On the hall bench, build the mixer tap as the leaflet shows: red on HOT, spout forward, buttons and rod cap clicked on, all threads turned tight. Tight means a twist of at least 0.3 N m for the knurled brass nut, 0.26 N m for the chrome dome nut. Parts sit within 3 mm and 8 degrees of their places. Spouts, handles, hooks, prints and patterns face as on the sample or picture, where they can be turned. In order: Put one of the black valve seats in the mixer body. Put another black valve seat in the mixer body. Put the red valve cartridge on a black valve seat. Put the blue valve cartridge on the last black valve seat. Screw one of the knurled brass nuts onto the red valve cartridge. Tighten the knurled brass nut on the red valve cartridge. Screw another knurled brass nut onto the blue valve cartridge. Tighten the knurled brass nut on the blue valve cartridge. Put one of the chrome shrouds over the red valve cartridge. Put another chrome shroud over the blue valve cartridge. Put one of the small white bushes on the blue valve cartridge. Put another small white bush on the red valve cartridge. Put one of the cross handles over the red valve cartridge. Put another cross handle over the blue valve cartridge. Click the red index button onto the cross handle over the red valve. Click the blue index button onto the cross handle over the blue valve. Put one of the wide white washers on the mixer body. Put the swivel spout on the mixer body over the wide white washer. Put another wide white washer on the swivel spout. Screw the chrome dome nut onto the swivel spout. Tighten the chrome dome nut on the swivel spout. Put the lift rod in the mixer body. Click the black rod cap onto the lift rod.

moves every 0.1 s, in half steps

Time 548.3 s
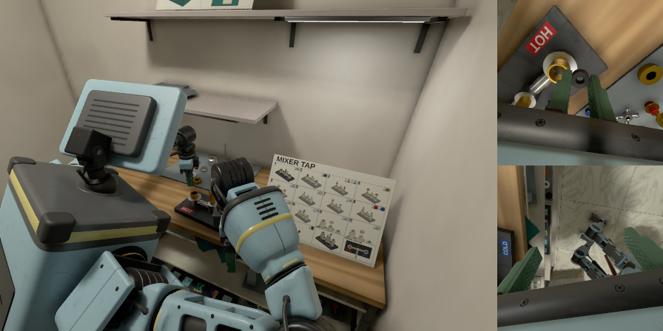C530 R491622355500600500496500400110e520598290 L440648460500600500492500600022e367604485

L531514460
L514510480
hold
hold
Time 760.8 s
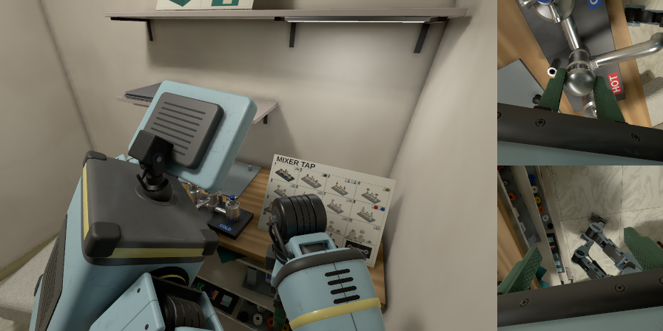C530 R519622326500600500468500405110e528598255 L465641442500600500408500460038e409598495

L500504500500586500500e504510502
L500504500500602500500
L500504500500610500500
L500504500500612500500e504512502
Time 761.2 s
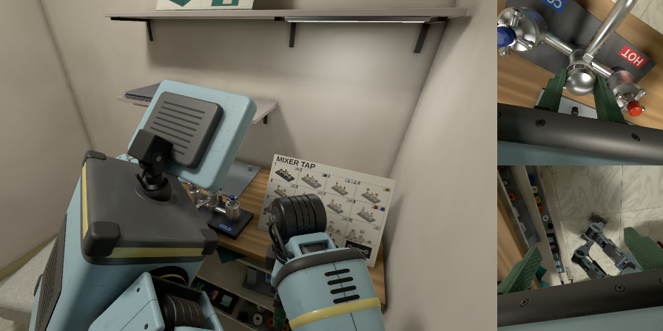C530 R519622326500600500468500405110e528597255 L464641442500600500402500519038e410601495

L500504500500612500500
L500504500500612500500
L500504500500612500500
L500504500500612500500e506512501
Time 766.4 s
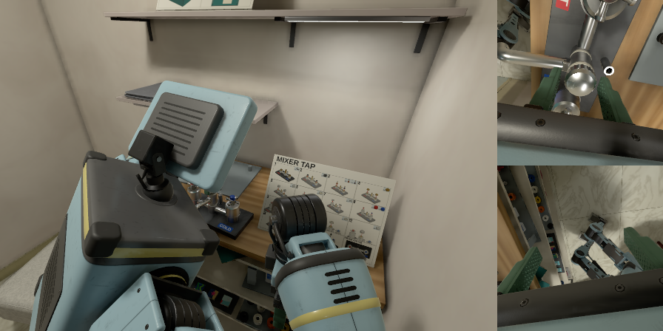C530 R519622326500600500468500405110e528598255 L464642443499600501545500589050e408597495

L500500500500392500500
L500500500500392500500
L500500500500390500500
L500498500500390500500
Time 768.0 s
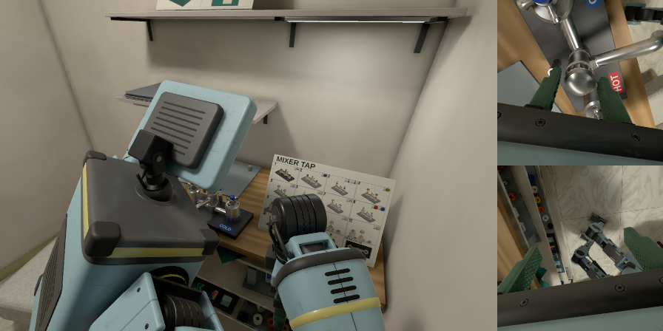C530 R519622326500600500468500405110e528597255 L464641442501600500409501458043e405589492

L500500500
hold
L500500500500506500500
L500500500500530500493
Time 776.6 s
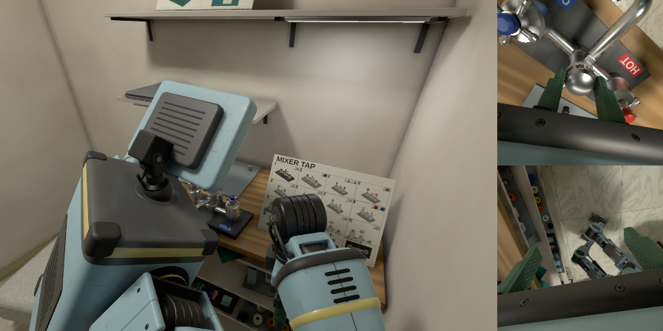C530 R519622326500600500468500405110e528598255 L464642442501600500401501513039e406591493

L500500500500602500500
L500500500500604500500
L500500500500604500500e507512503
L500500500500602500500
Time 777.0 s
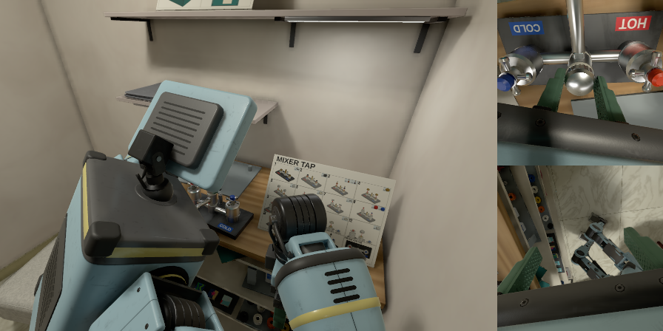C530 R519622326500600500468500405110e528597255 L464642442500600500430500572039e407594494

L500500500502602499500
L500500500502604499500e504510502
L502500499502604499500
L502500499500604500500
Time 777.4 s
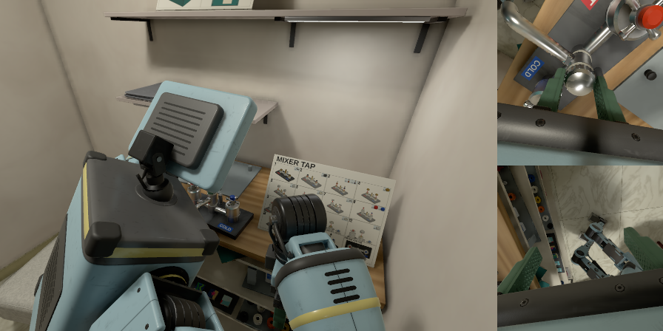C530 R519622326500600500468500405110e528598255 L464642443500600500508500600039e408597495

L502500499502604499500e508510501
L502500499502604499500
L502500499502604499500
L502500499502604499500e507514503
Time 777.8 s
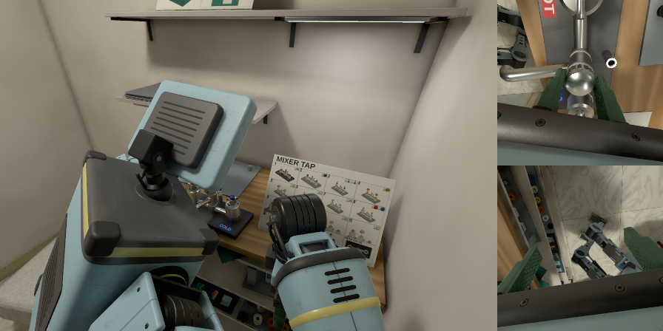C530 R519622326500600500468500405110e528597255 L464642443499600500575500566039e409600495

L502500499502604499500
L500500497502604499500e506508501
L500500497500604500500
L500500497500604500500
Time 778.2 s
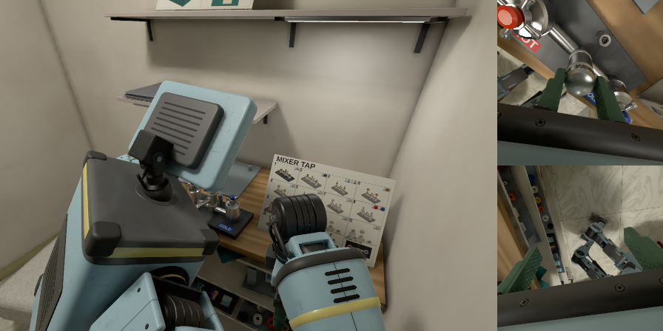C530 R519622326500600500468500405110e528598255 L465642443499600501600501495039e411602495

L499500498500604500500e506512501
L499500498500604500500
L499500498500602500500e500508503
L499500498500602500500
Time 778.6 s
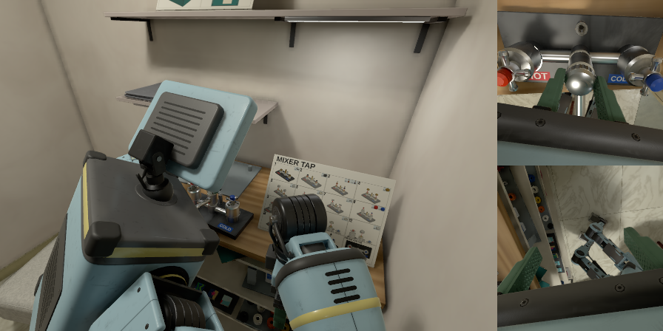C530 R519622326500600500468500405110e528597255 L465642443500600501569501427039e412605496

L499500498500604500500
L499500498500602500500
L497500500500588500500e503512500
L497500500500568500500
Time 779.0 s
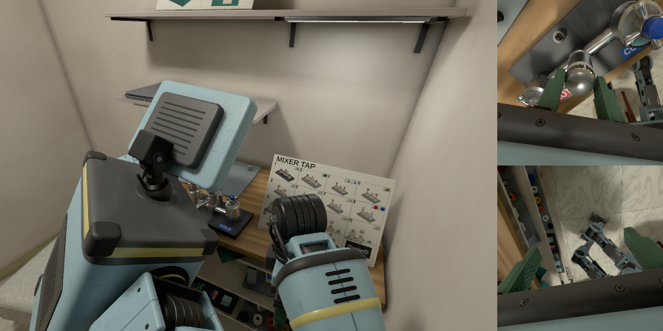C530 R519622326500600500468500405110e528597255 L465642442501600501509501400039e413608496

L497500500500542500500
hold
hold
hold
L500500500501504502514
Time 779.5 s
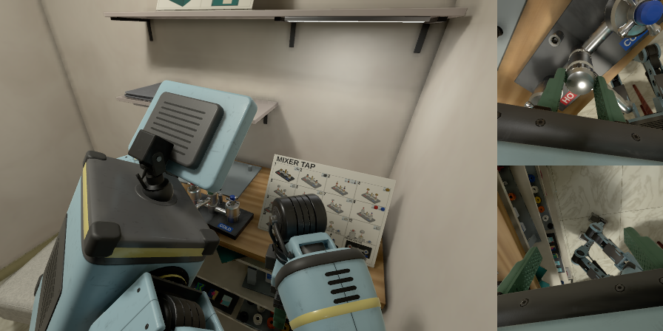C530 R519622326500600500468500405110e528597255 L464642442501600501498501400038e413609496

hold
hold
hold
L500492500
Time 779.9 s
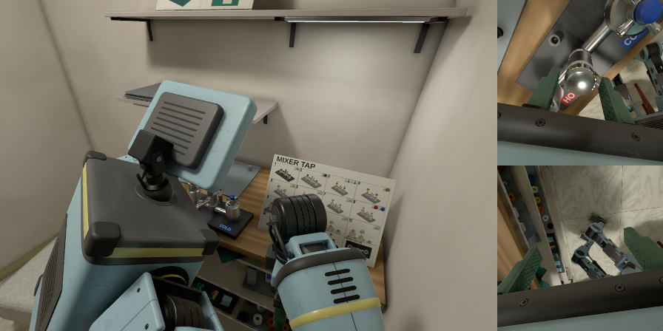C530 R519622326500600500468500405110e528597255 L464642442500600501496501400053e413609496

Re500500500 L500474500e498476497
L500464507500496500500e489460495
L500466520500486500500e477468499
L499476536502476499500
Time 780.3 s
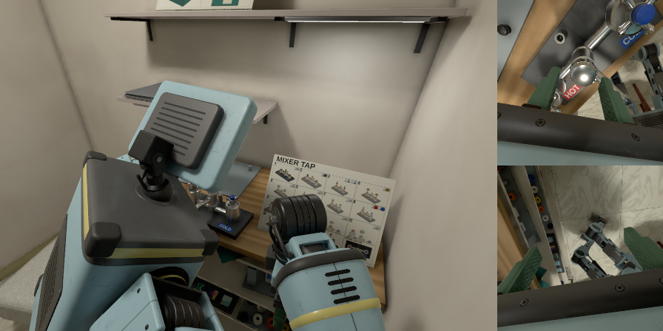C530 R519622325500600500468500405110e528598255 L464636444500600501500501400053e411603496

L498486551503468498500
L496498562503464498486
L495510565502462499500
L493522562502460499500
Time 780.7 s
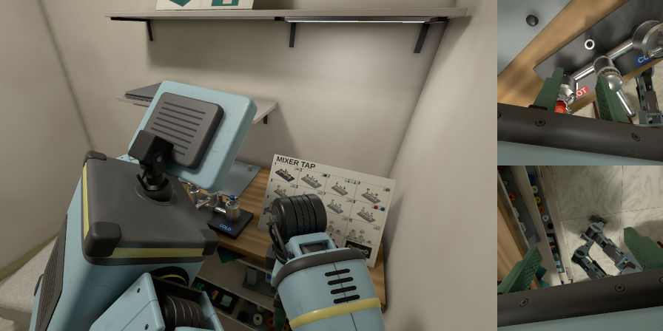C530 R519622326500600500468500405110e528598255 L464635457501600503526502403039e402605497

L495532561503460498500
L495540558505460496500
L495548558505462496500
L495552561502462496500e456518497
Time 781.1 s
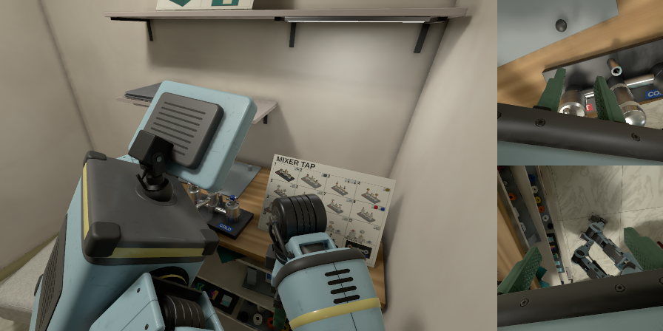C530 R519622326500600500468500405110e528598255 L463643469502600506553504415039e394610497

L495552565502462496500
L496550572504462495500
L498548583504462495500
L501542596504462495500
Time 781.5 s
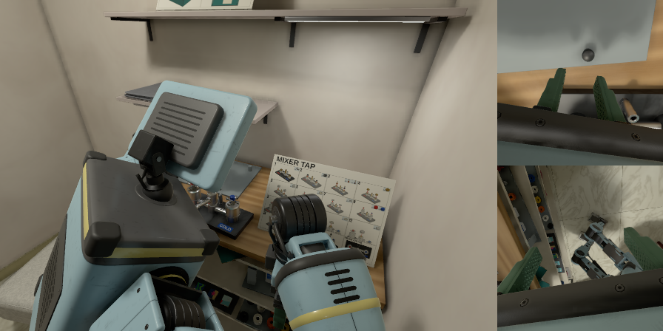C530 R519622326500600500468500405110e528598255 L462653483503600508573503431039e385614496

L503532606506466495500
L506520610506472495500
L508510613505476494500
L507502616505480494500e510494503
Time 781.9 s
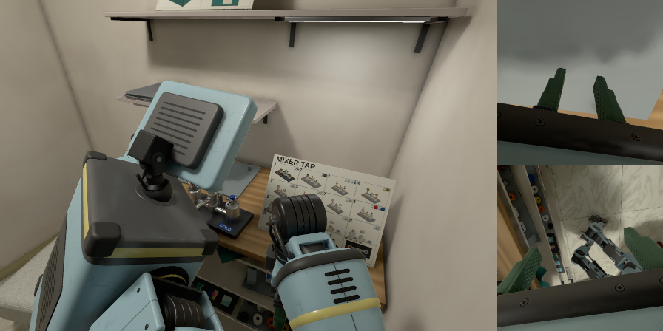C530 R519622326500600500468500405110e528598255 L463659509504599512588502453039e384616496

L507496616506486495500
L509490615506490495500
L509488615505494496500
L513488614505496496500
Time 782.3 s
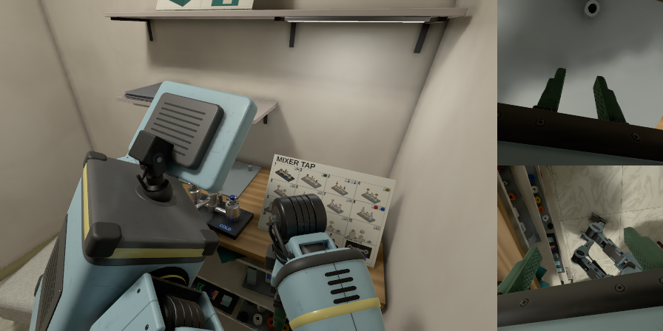C530 R519622326500600500468500405110e528598255 L464658534506599516592501461039e389615497

L520490612508498497500
L521492596
L523494572505500496500
L517496544
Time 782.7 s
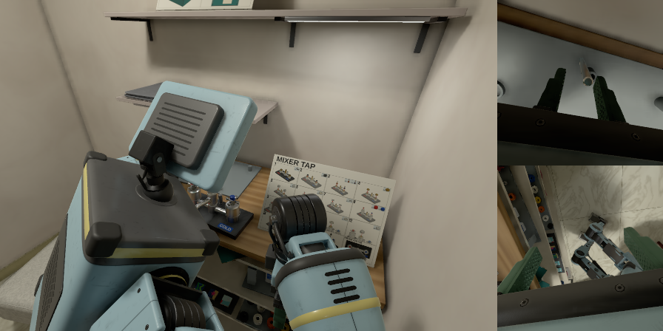C530 R519622326500600500468500405110e528598255 L467657554507598519593501463039e402614498

L510498517
L505498504
hold
hold
hold
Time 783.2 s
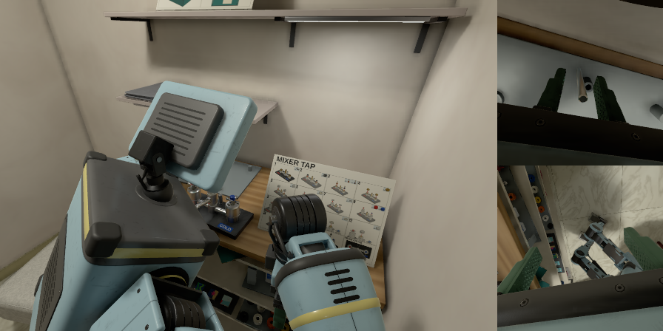C530 R519622326500600500468500405110e528598255 L469657557508598520593500462039e405614497

L501508502
L501514504501500502462
L501512504
hold
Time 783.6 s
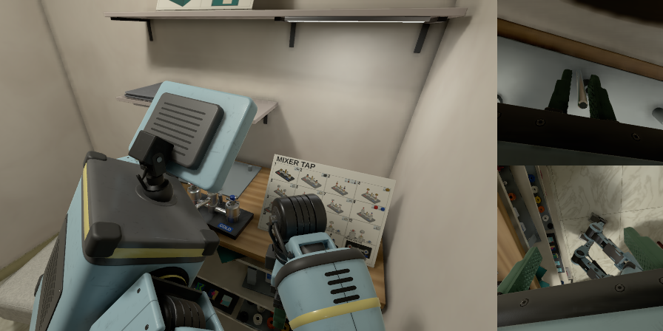C530 R519622326500600500468500405110e528598255 L469659557507598520593501462016e405614497

hold
hold
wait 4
L500492500
L500484500
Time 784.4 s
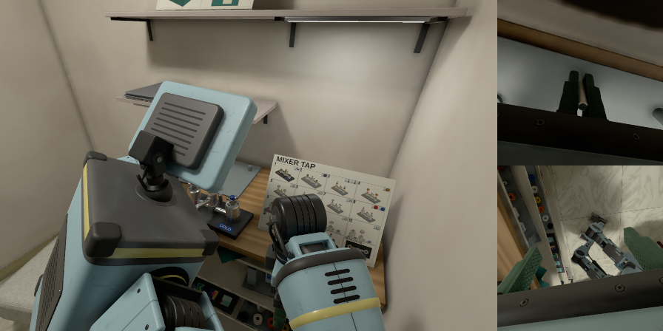C530 R519622326500600500468500405110e528598255 L469658557507598520593501462007e405614497

L502478499
L502480499
L500486500
hold
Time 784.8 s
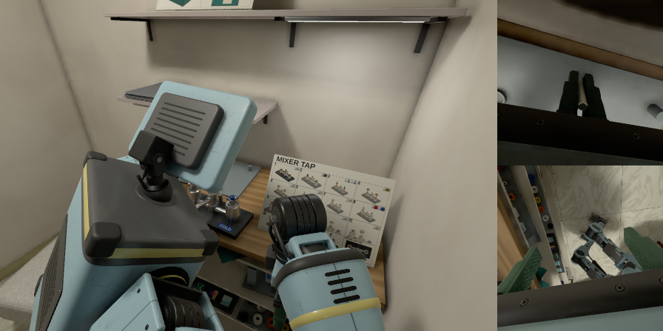C530 R519622326500600500468500405110e528598255 L469655557507598520593501462007e406613497

hold
hold
L487500482500502500500
L470498462
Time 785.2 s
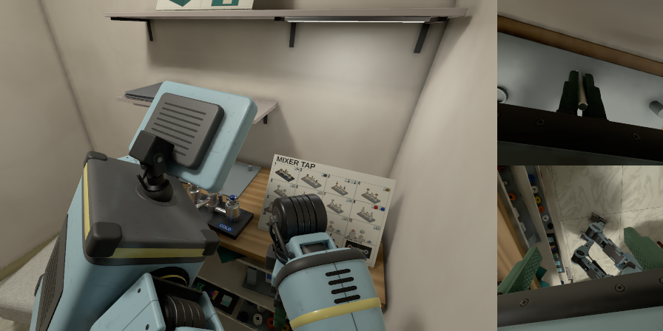C530 R519622326500600500468500405110e528598255 L467655555507598521592501462007e404613497

L452496441
L441494422497502500500
L437496410497504500500
L438498404
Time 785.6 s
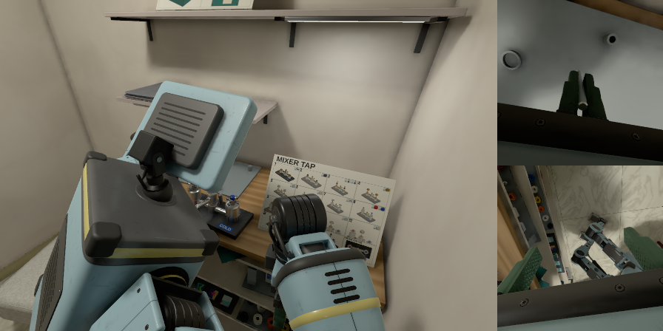C530 R519622326500600500468500405110e528598255 L455654538508598520592501460007e383615496

L445500401498502501500
L453502398498504501500
L466502399
L482502400
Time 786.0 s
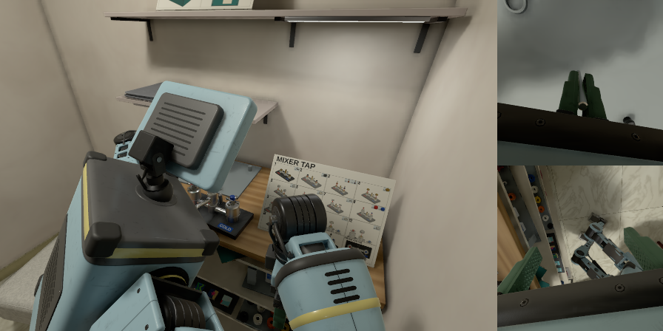C530 R519622326500600500468500405110e528598255 L446654517508598520591501458007e367616491

L498496395498502501500
L510488391
L521476393497502500500
Re501500502 L531466396497502500500e543482515
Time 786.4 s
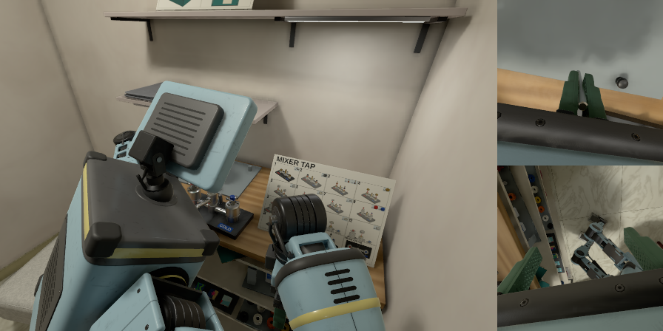C530 R519622326500600500468500405110e528598255 L448650494509598520590501457007e367615491

L542458401498504501500
L549454405
L556460407
L560464409497502500500
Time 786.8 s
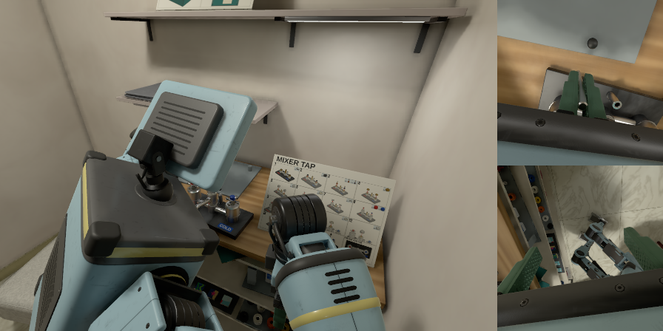C530 R519622326500600500468500405110e528598255 L457642476508598520590501456007e385610496

L561478411e608466506
L559490415499502498500
L548500430
L534508448500502500500
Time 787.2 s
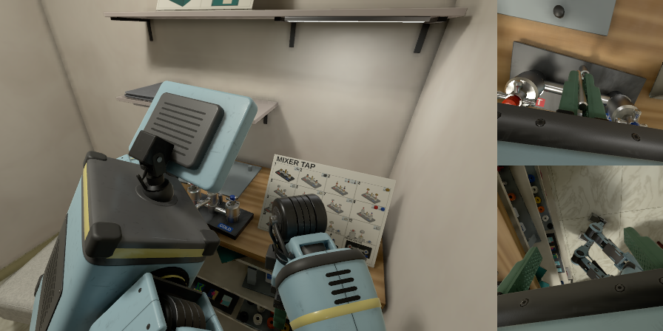C530 R519622325500600500468500405110e528598255 L470640457509598519589501455007e406604496

L517508473
L506504491
hold
L500500500
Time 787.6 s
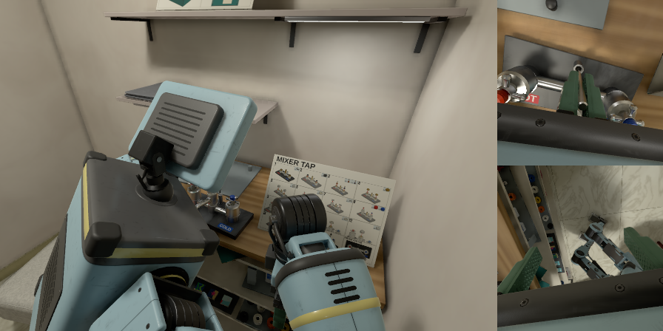C530 R519622326500600500468500405110e528598255 L471641455509598519589501454007e411604496

hold
L500506500
L501512502499500498500
L501516502
L500514500
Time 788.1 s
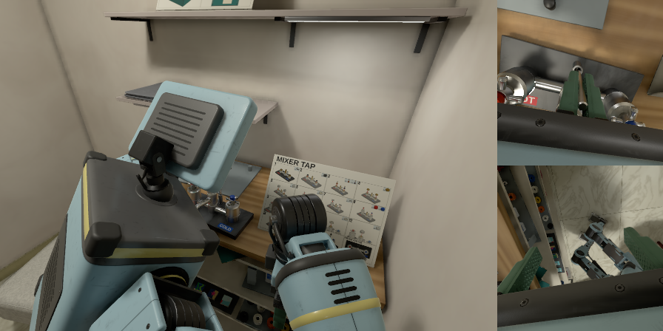C530 R519622326500600500468500405110e528598255 L472643455510598518589500454007e411605496

L500512500
L500512500
hold
hold
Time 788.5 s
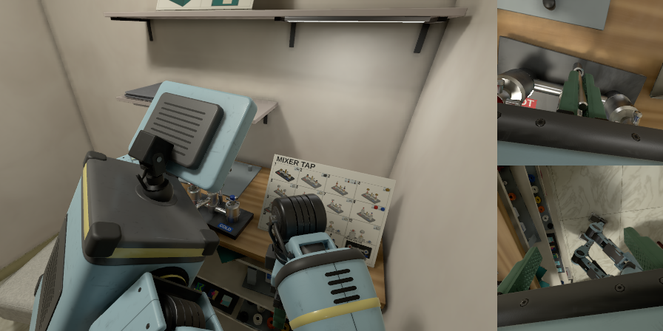C530 R519622326500600500468500405110e528598255 L472645455510598519589500454007e411606496

hold
hold
L499514498
L499528498
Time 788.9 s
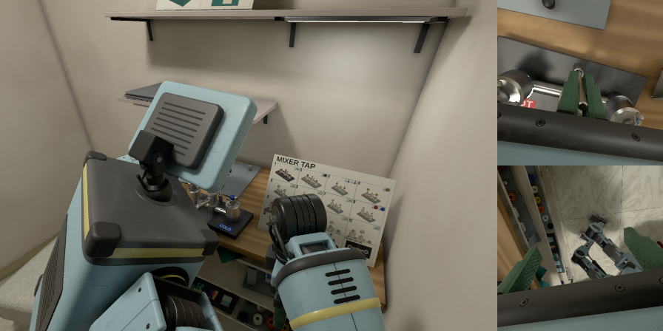C530 R519622326500600500468500405110e528598255 L472647455510598519589500454007e410607496

L500536497
L500534497
L499528498
L499520498
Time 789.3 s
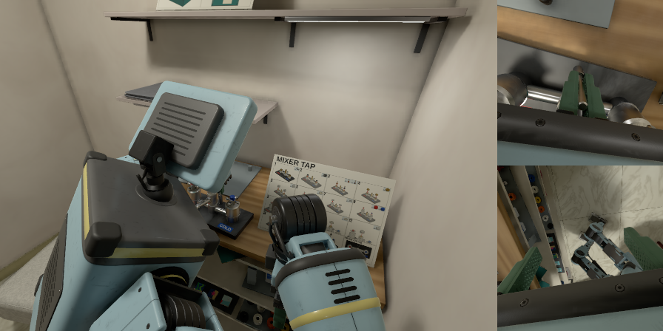C530 R519622326500600500468500405110e528598255 L472653455510598519589500454007e410610497

hold
hold
hold
L500504497498500501521
hold
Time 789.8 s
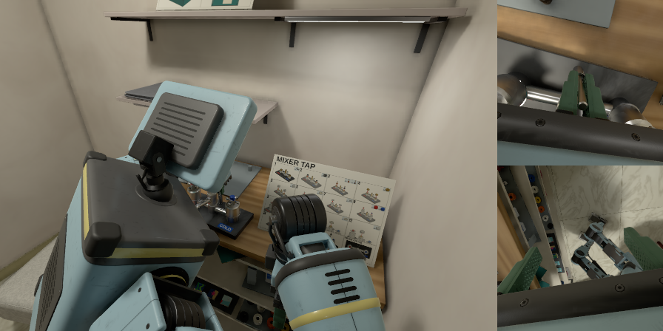C530 R519622326500600500468500405110e528598255 L472654455510598519589500454016e410611497

hold
hold
L500490500e498486501
L500472500
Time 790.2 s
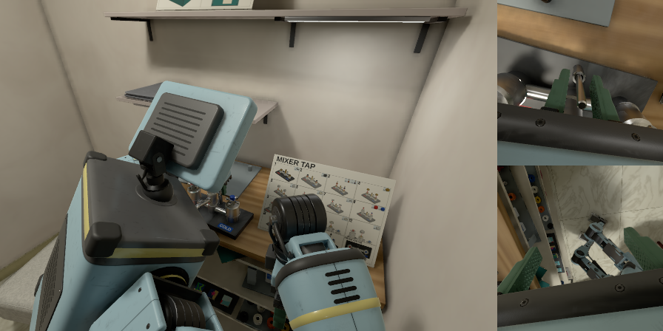C530 R519622326500600500468500405110e528598255 L472653455509598518589500454028e410610497

L500454500
L500444500
L500442500
L500444500e502470496
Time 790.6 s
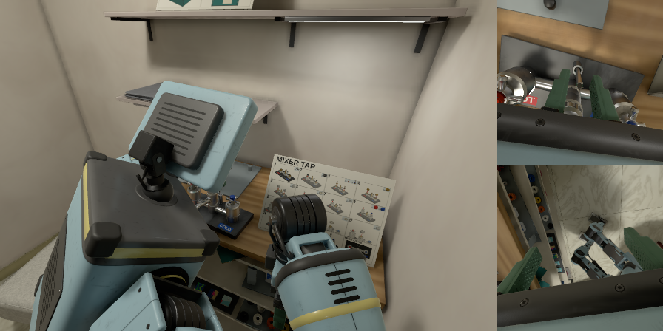C530 R519622326500600500468500405110e528598255 L472641454510598518589500454028e411605496

L502454506500498500500e494462495
L506470515497492500500e488472497
L506490528494486499500
L507504540493480500500
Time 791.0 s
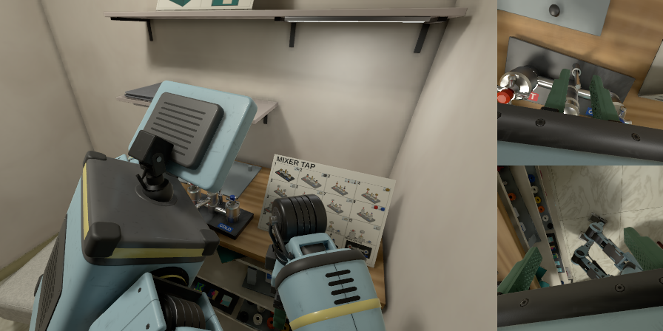C530 R519622325500600500468500405110e528598255 L473636458509598517591499459028e408600495

L501524546490474500506
L492546550490470500500
L484560553488466501500
L478566555487464502500
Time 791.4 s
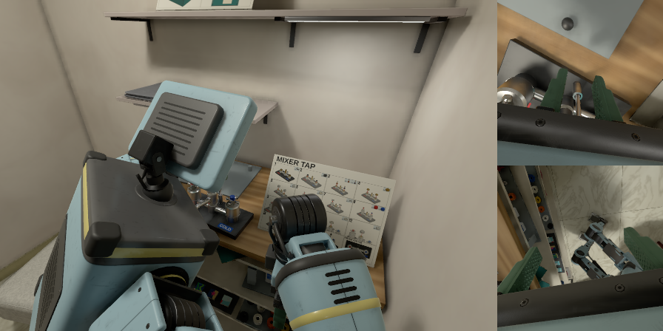C530 R519622326500600500468500405110e528598255 L471646470505599509599497484034e401606497

L479566560487464502500
L481564563488464504500
L485556558491468504500
L490542544494476502500e482508499
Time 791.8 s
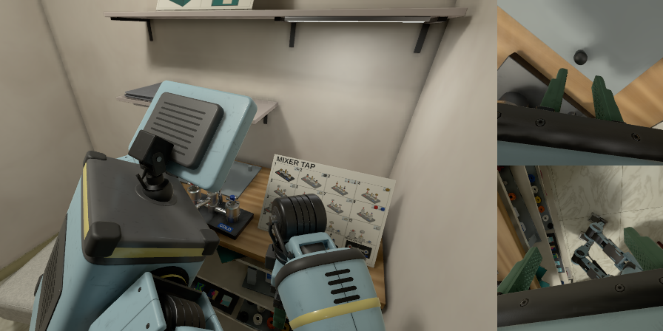C530 R519622326500600500468500405110e528598255 L467659482501600502600499509034e392613497

L494526526497484502500
L498510511
hold
hold
hold
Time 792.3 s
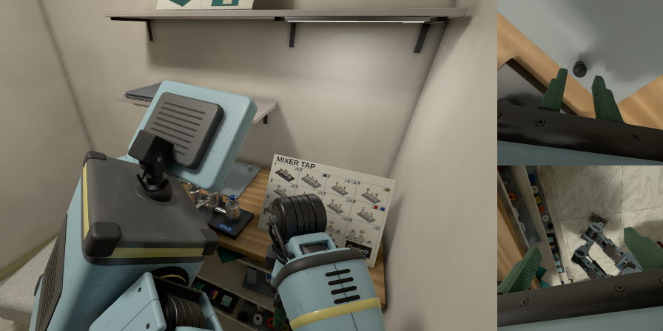C530 R519622326500600500468500405110e528598255 L467661485500600501599500513034e390613497

L500512500
L500528500
L499534498
L499532498
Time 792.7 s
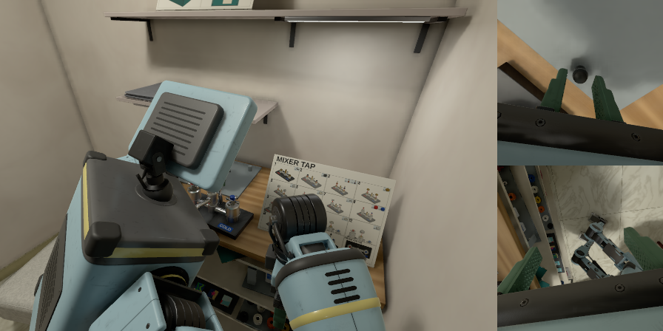C530 R519622326500600500468500405110e528598255 L466667485500600501599500513034e390615497

L500528500
L500524500
L500514500
hold
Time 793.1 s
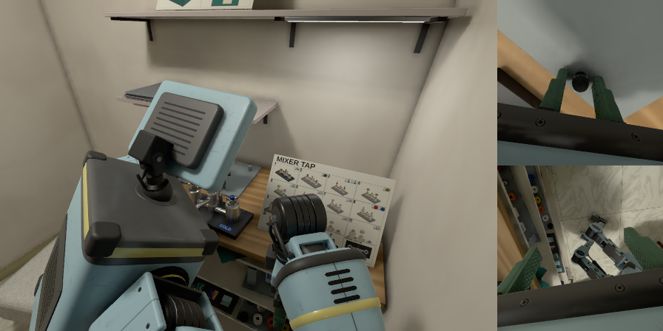C530 R519622326500600500468500405110e528598255 L467671485500600501599500513034e390616497

hold
L500500500500500500474
hold
hold
hold
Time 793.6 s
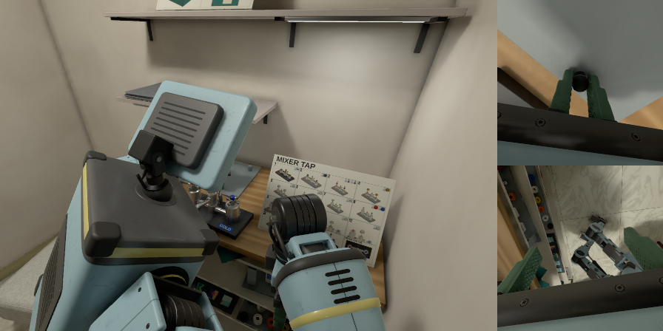C530 R519622326500600500468500405110e528598255 L467671485500600501599500513020e390616497

L500498500
L500488500
L500476500
L500470500
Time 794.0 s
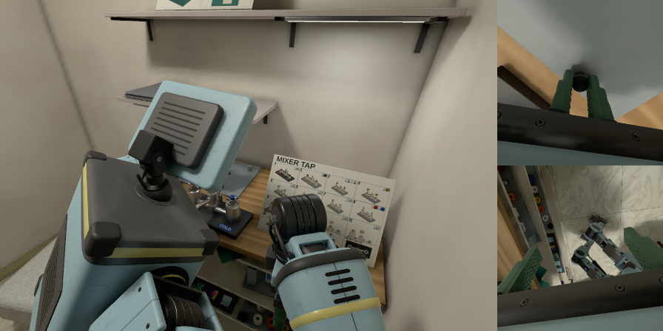C530 R519622326500600500468500405110e528598255 L467668485500600501599500513019e390616497

L500474500
L502484499
hold
hold
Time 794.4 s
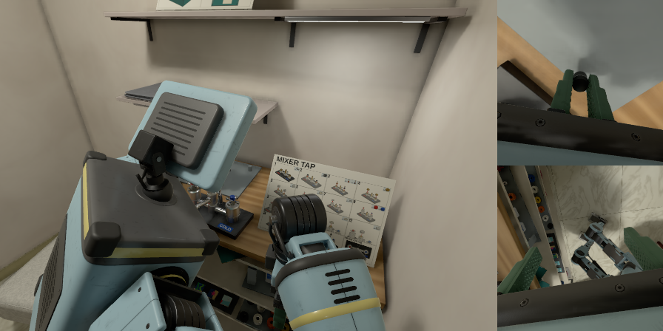C530 R519622326500600500468500405110e528598255 L467664484500600501599500513019e390615497

hold
L498486487
L494470468
L488450447
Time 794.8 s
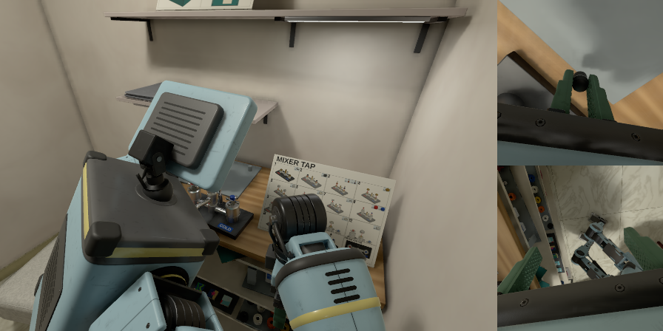C530 R519622326500600500468500405110e528598255 L466660480500600501599500513019e391614497

L483436433
L481422432e506466498
L481418437
L490420445
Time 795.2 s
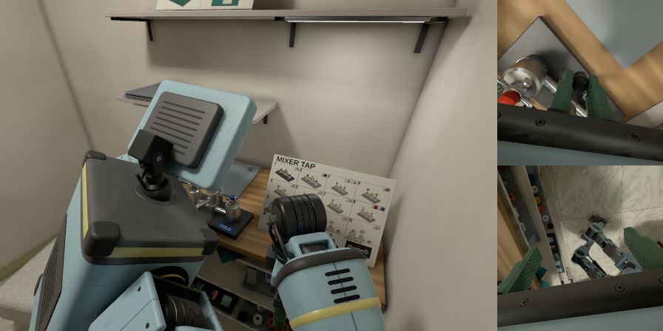C530 R519622326500600500468500405110e528598255 L462643466500600501599500513019e392607497

L503428453
L523440456
L535456460
L543472467e554472493
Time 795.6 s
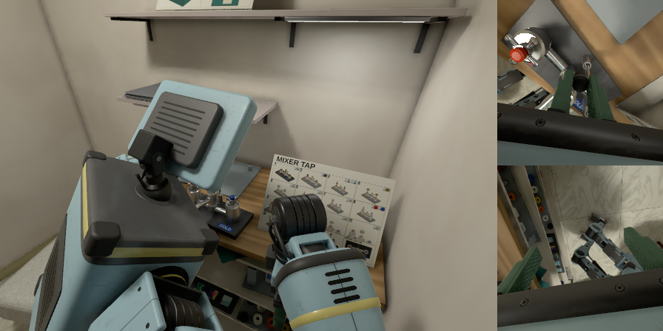C530 R519622326500600500468500405110e528598255 L467632457500600501599500513019e403601496

L538484475499500498500
L524492485
hold
hold
